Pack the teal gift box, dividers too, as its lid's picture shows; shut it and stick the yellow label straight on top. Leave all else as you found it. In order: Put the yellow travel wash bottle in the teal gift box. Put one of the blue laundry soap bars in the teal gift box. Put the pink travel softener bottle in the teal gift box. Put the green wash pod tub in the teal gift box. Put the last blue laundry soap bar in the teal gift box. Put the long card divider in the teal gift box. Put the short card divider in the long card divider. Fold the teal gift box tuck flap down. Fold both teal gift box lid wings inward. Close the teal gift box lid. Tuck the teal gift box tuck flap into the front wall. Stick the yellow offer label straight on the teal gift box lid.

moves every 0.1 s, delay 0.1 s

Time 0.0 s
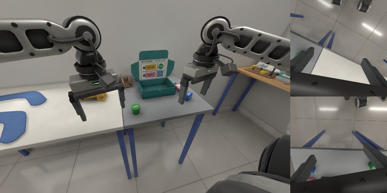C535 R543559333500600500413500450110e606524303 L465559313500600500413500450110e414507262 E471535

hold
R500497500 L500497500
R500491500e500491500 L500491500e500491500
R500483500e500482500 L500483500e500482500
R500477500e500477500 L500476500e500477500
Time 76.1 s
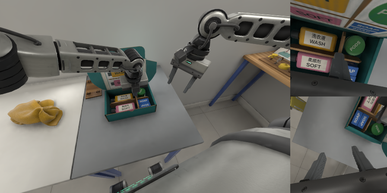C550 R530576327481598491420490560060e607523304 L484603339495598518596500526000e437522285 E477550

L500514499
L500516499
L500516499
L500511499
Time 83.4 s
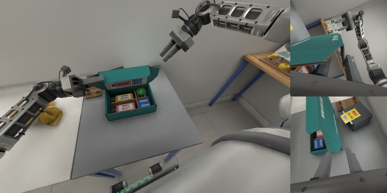C550 R517565364435574484475499597033e595522315 L457571332595496531514418445030e397573243 E477550

hold
R498504494505500501500 L500498501488500497500
R496509488509500502500 L500494501476500495500
R494511487508500502500 L500491500472500494500
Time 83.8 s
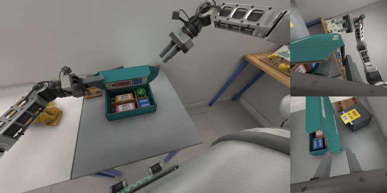C550 R516567362434574487475494597033e597522314 L457570332595496532512411455030e397572243 E477550

R492511491505500502500 L499491500472500493500
R494508496503500501500 L497492502472500493500
L496491503472500494500
L493491502474500494500e490483503
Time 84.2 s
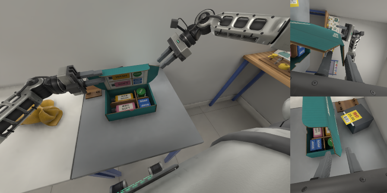C550 R514570359433574493475487596033e600524311 L456566332595500532501400495030e393567243 E477550

L490492501478500494500
L482495497486500497500
L476497494496500501500
L475498494509502509500
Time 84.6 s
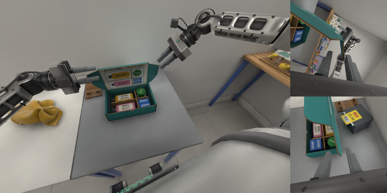C550 R514570359433574493475487596033e600524310 L450563331595502532495403523030e389561243 E477550

L479499497519504516500
L485499500523505519500
L489499501524507519500
L491498502524508519500
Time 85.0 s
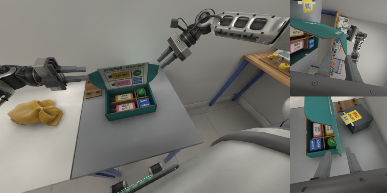C550 R514570359433574493475487596033e600524311 L442562330594517529519402495030e386556242 E477550

L493499503524508519500
L493500503524509519500
L493500503523510519503
L493501504523511519500
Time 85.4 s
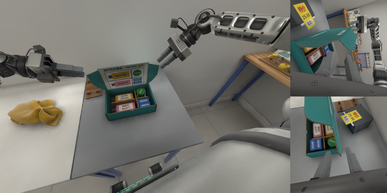C550 R514570359433574493475487596033e600524311 L438562331589537525545423454033e386551246 E477550

L493502504522511518500
L493503504522512518500
L493503504522513519500
L493504504521513519500
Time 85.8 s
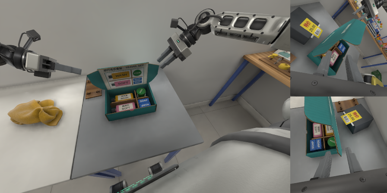C550 R514570359433574493475487596033e600524311 L435563333582551525551453428033e386548248 E477550

L493505505521514518500
L494507505520515519500
L496509506519515519500
L501512507516514517500
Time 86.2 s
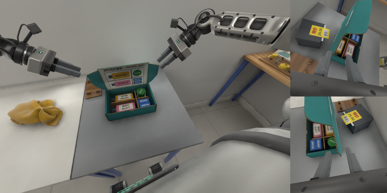C550 R514570359433574493475487596033e600524311 L433565335570566526541492409033e387545250 E477550

L504515507513512514500
L503510504508508509500
hold
hold
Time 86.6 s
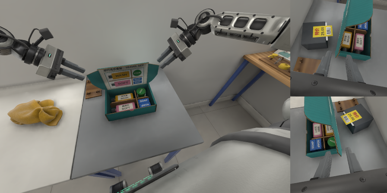C550 R514570359433574493475487596033e600524311 L433570337562574527526513404033e388544253 E477550

R495506500 L505506503
R490512499 L511512505500500500500
R488515499 L513515506
R488514499 L512514506500501500500
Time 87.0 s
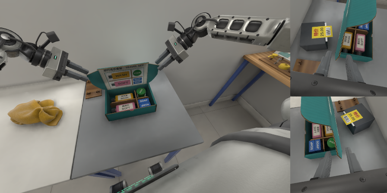C550 R511573358433574493475487596033e599525312 L436573339562574527526513404033e389545254 E477550

R489514499501500500500 L513514506501501500500
R489514498501500500467 L512513505501500500467
R493508499 L507508503
L502503501500500500500
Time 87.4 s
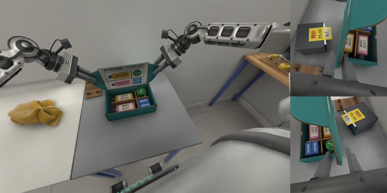C550 R506579358433574493475486596003e596526314 L442579341562573527525514404002e392548257 E477550

hold
R500500500500501500500 L500501500500499500500
R500500498500508501500 L501501499500492499500
R501501496500515502500 L501502497500485498500e488501484
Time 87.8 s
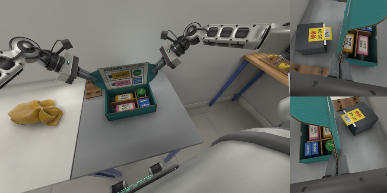C550 R506579358432573495478486596002e596526314 L442579341562573528527514405002e392549256 E477550

R500501495499519503500 L502502496501480498500
R500501496499521503500 L502502496500478497500
R499501495499523503500 L503502496500477497500
R499502495498524503500 L503502496500477497500
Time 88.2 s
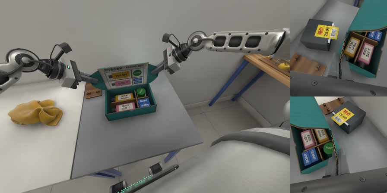C550 R506580356431571515507486599002e602526309 L443579340554570547554514417002e387549249 E477550

R498502495498523503500 L504502496499477497500
R498502495498523502500 L504502497499477497500
R497502495498523502500 L504502497499477497500
R497502495498523503500 L505502497499477497500
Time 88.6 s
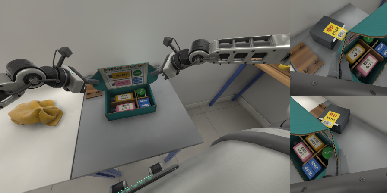C550 R506580353437567538542488590002e605526306 L444580338538567564580511441002e384550243 E477550

R496502496498524503500 L505502498499476497500
R495502496498526503500 L505502499499474497500
R494502497498527503500e477503523 L506502499499473497500
R494502497498527503500 L506502500500473497500
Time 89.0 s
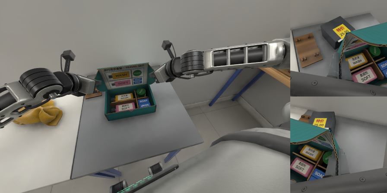C550 R504580351451565559573493568002e602528309 L446580337515565575597507475002e387555245 E477550

R494502498498526503500 L506502500500474496500
R494501498498525503500 L505502501500475496500
R494501498498524503500 L505502501500476497500e525506523
R494501499499522503500 L504502501500478497500e520495524
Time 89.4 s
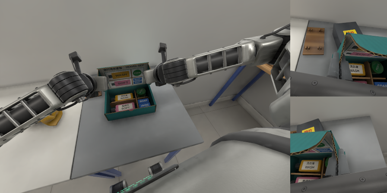C550 R502580350474564572594498535002e589530320 L449580337488564576599501514002e396562254 E477550

R494501499499520503500 L504502501500480497500e517487524
R495501500498519502500 L504502501500481497500e517484524
R495501500498516502520 L503502501499484498520e516484521
R497501499499509501500 L502502501499491499500
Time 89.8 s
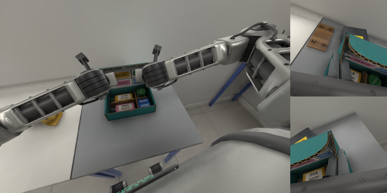C550 R500580350494564577600503506002e573533327 L451580337469564570590497543002e404558264 E477550

hold
hold
L500500500500500500500
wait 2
R503500501500488498500 L497500500500512502500e482485493
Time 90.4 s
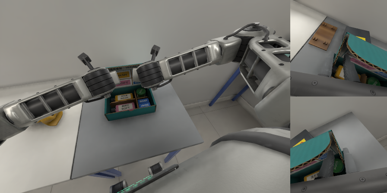C550 R500580350497564577600503501022e570533328 L451580337466564568588496547022e407556267 E477550

R505500501500477497500 L495500499499523503500
R507500500501473497500 L494499497499527503500e465482476
R507499500501473496500 L494498497499527504500
R507496499501474496500 L494496496499526504500
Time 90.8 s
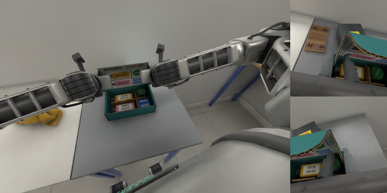C550 R503580350473564572593498537022e588530320 L449580336489564576599502512022e393548257 E477550

R508494496501477497500 L494494493499523503500
R510490490500485498500 L495489487500515501500
R511485487499493500500 L496484484499507500500
R513481494493502502500e515489486 L493479487495499498500e495493494
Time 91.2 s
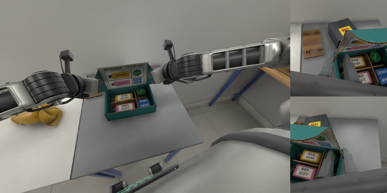C550 R507575347458565564581495558022e601528310 L447575331506565576599505488022e385543248 E477550

R514481505486509503504 L488475495491493496506e496478501
R512484518480513505500 L483476508485487493500
R508488525477516506510 L480477519481482491518
R503492526476517505500 L485483522479481489500
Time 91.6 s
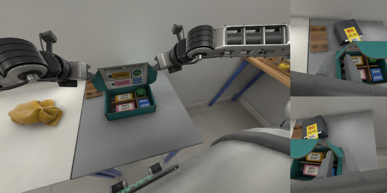C550 R512569352463576553589512545036e603524308 L441566333502576565600496502041e384536250 E477550

R499496524475517505513 L489489520479481489512
R496499520475517504500 L494496516479481489500
R493502516475517502514 L499501513479482489513
R489505510474516499500 L503506511479482489500
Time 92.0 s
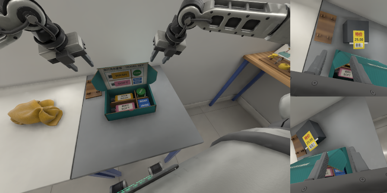C550 R510567362470591527595529508063e592520317 L437562341503594534591484537067e395529264 E477550

R487508504474514497509e465493521 L507511508479483489506
R486509497474513495500 L512516504478484490500
R486509491475512492500 L516519501477485491500
R487508483480509491500 L519518496480488492500
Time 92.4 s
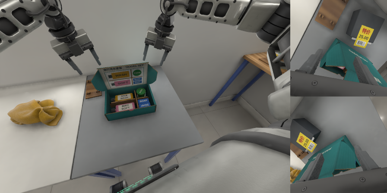C550 R505570362479598498596521482072e580518324 L441567343513599508578485560073e405529273 E477550

R490505479486507492500 L519515492484491495500
R495502484492504496500 L512508494491495498500
hold
hold
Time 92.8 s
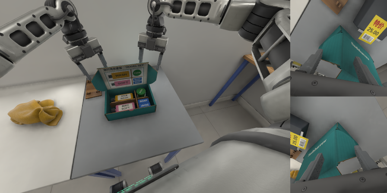C550 R501572355487597482595507471072e570518327 L447572341520598490570493571073e415530279 E477550

hold
hold
hold
R500502496501497501500 L501501496501503499500
R500504491502495502503 L502503492503506499503
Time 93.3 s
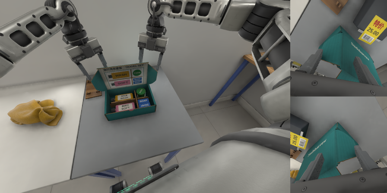C550 R501572355487597482596508472072e570518327 L447572341520598490571493570073e415530279 E477550

R501505489502494502500 L503504491503507499500
R501504489502494502500 L503504491503507499500
R501505489503496503500 L503505491504505498500
R501506489503499504500 L502506490504502497500
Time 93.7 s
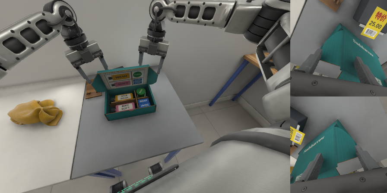C550 R502575350484598485597513481075e575519326 L449574337521598494577487562076e409534275 E477550

R501506489502501505500 L503506490504499496500
R501506490501504506496 L504506491504496496495
R500506491501508506500 L504505492503492495500
R499505492500511507495 L504504493502489493495
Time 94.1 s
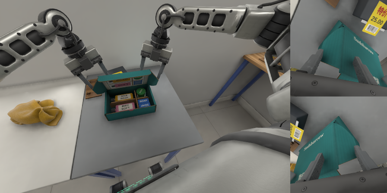C550 R502577345475596489594522475071e582522323 L450577333527596501573479566071e402538270 E477550

R497504493499513508500 L505504495502487492500
R497503495498515508494 L506503497502485492495
R496503496498515508500 L506502498502484492500
R496502497499515508495 L505503499502485492494
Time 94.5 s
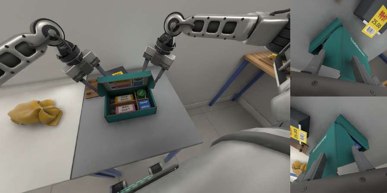C550 R501578343463593493585530458060e587523320 L452578331535593510557470577061e398542265 E477550

R495501497499515508500 L505502499502486492500
R496501497498513507500 L505501499502487493500
R497501498499508504500 L503501500501492496500
L501500500
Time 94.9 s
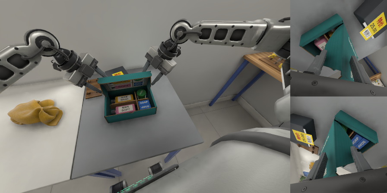C550 R500579342453588500571538441055e593525317 L454579331542588521536463585055e394546260 E477550

hold
hold
hold
hold
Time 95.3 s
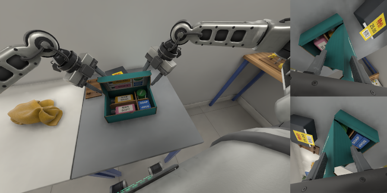C550 R500579342453588500571538440055e593526317 L454579331542588521536463586055e394546260 E477550

R501504495502499503500 L502505495503501498500
R502508489503498506500 L503509490506502496500
R502510488504497506500 L503510488506503496500
R501509490504496506500 L502509490506504496500
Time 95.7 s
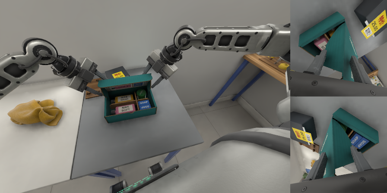C550 R500581339448585502570544443055e596527315 L455581328545585525536456582055e392549256 E477550

R501509492504496506500 L502508492506504497500
R501508493504497505500 L502507494506503497500
L501504497
hold
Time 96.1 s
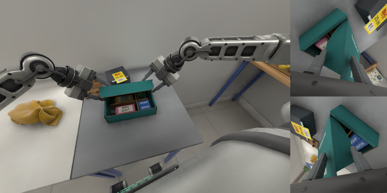C550 R501584336441581504568553450055e600529311 L456584325550581530538448576055e389553250 E477550

hold
R500503498502497501497 L501503498502503499497
R500506496504495503500 L501506496505505499500
R501508495504494503500 L501508496506506499500
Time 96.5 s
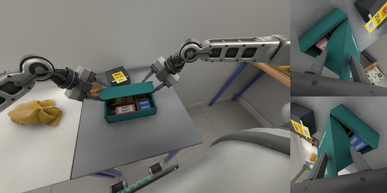C550 R501585335440580504569555453053e601529310 L456585324552580531540446574052e389554249 E477550

R501508496504494503497 L501508496505506500500
R500508496504494502500 L501507497504506500500
R501508497504494501500 L501507497504506500500
R501507497504493501500 L501506497504506500500
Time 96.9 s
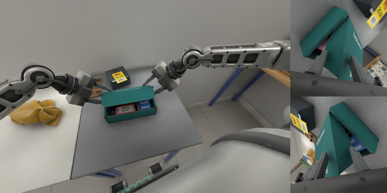C550 R501588334436576504571561464050e603531308 L456588323555577532547440565052e388557245 E477550

R501507497504493500500 L501506498504506501500
R500506497504494500500 L501505498504506501497
R500506497504495500500e499499501 L501505498504505501500
R500506498503495500500e500497501 L501506497503505502500
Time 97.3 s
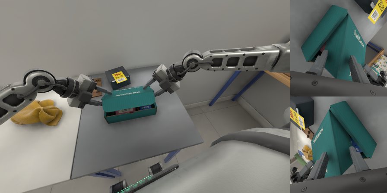C550 R502591332435576502572564473050e603532308 L456590322557576531553437557050e388558244 E477550

R500505498503495499500 L501505497503505501500
R500503499502497500500
L500501499501501500500
hold
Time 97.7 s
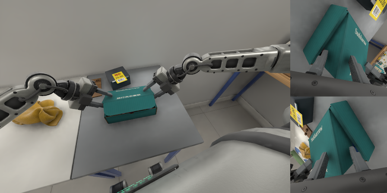C550 R502592332434575502574564480050e603532308 L457592321557576531556436552049e388559243 E477550

hold
L501501500
L499499501
L491492503500501501500
L483484505501504502500
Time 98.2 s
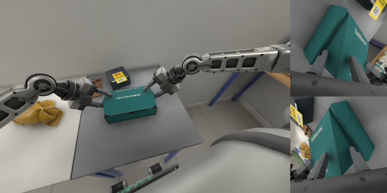C550 R502592332434576502574564480050e603532308 L456592321557576531557436552050e387559243 E477550

L484481504505511505500
L491482503509518508504
L500485502510522510500
L507489500511524511506
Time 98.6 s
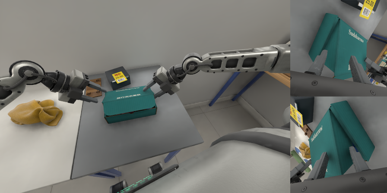C550 R502592332434576502574564480050e603532308 L451585322556578528569437537053e386554244 E477550

L512493499511525511500
L514494498510525510505
L515495498510526509500
L516495498510526508505
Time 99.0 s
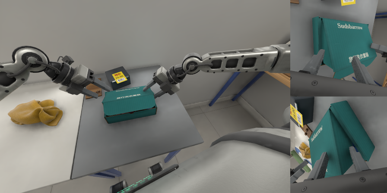C550 R502592332434576502574564480050e603532308 L455581322552583520585447499064e389551251 E477550

L516496498509526508500
L517497497509527508506
L517497497509527507500
L518498497509527507506
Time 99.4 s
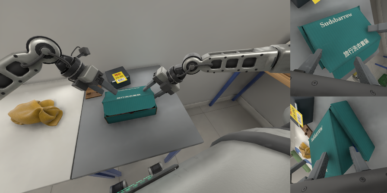C550 R502592332434576502574564480050e603532308 L463579321547588511580463453075e395548260 E477550

L518499497508527506500
L518501497507527505500
L519503497507528505500
L520506497507528505500
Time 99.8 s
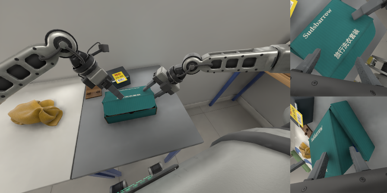C550 R502592332434576502574564480050e603532308 L470579320542591504560475424081e400546266 E477550

L520512497506525503500
R501500501 L518517498505520502500
R506493507 L514517498503513502500
R511484516500499499497 L509514498501506501500
